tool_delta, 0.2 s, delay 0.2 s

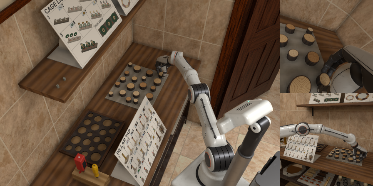R 170 1480 1542, -1 100 2, -40 -3 92, 36, tips 21 37 177, 34 94 178, 9 94 178, -14 57 93, -30 55 84. Base. Camera 1523, 1 74 67, 100 -1 0

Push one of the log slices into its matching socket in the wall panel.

R530489453500500494484t501512497i499494498m500494498r500500493l501501494 B500500500
